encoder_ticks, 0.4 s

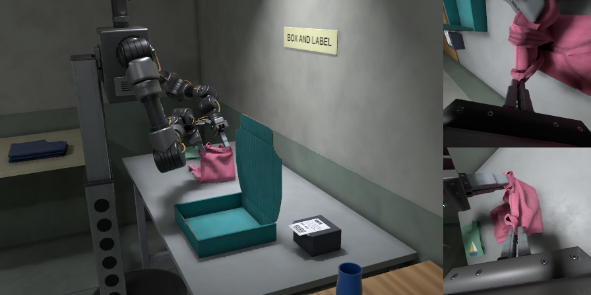R joints 9 22 -70 127 28 -80 54, 344 -36 164, 45 33 -83, -4 -92 -38, 5. L joints 45 21 -71 99 -51 -34 -44, 461 -26 160, 20 -57 -80, 5 82 -57, 4. Torso joints 932. Base. Camera -120 -1911 781, 27 91 -30, 95 -30 -4
2153,2300,1250,3489,2367,1134,2659,5,2556,2282,1238,3176,1466,1663,1545,4,932,0,0,2048

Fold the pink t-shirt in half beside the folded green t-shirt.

2244,2278,1139,3455,2374,1116,2759,3,2549,2329,1248,3199,1469,1689,1532,2,932,0,0,2048
